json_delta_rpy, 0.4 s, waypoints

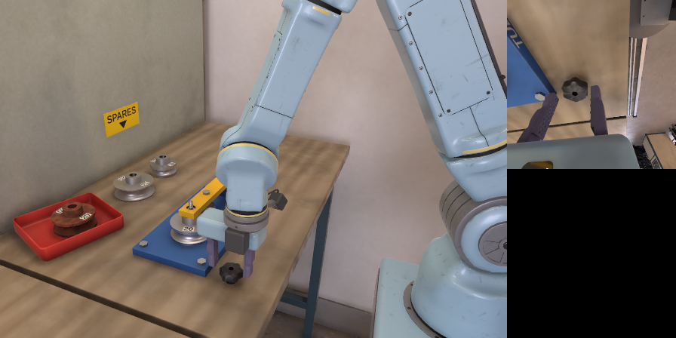R 396 79 36, 0 0 -100, -100 5 0, 52. Base. Camera 227 547 446, 30 -86 -42, -94 -34 4

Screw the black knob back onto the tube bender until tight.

{"arm": {"position": {"x": 6.0, "y": 0.3, "z": -16.2}, "rotation": {"roll": 0.0, "pitch": -0.1, "yaw": 0.0}}, "base": {"forward": 0.0, "left": -0.1, "turn_left": 0.0}}
